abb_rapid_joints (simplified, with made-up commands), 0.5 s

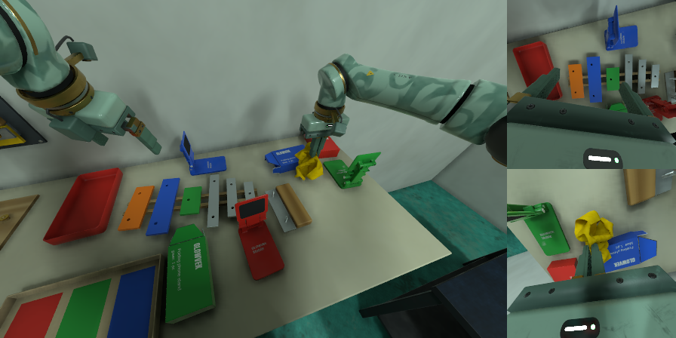R joints 113 30 -96 76 -118 109 0, 614 -183 907, 0 -1 -100, -21 98 -1, 3. L joints 129 61 -89 124 129 -114 91, 493 265 1028, 37 2 -93, -14 -99 -8, 110. Torso joints 203. Base. Camera 210 1 1238, 71 1 -71, 1 -100 0
T_ROB_R: MoveAbsJ [112.5,29.5,-96.3,76.4,-118.1,109.0,-0.4], v10, fine, tool0;
T_ROB_R: g_MoveTo 3.1;
T_ROB_L: MoveAbsJ [128.6,61.4,-88.9,123.7,129.2,-113.9,90.9], v10, fine, tool0;
T_ROB_L: g_MoveTo 110.0;
Set_torso [203.5];
Set_base [0.0,0.0,0.0];

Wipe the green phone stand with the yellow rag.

T_ROB_R: MoveAbsJ [112.5,29.6,-96.3,76.5,-118.2,108.9,-0.4], v10, fine, tool0;
T_ROB_R: g_MoveTo 5.6;
Set_base [0.1,-0.1,0.0];
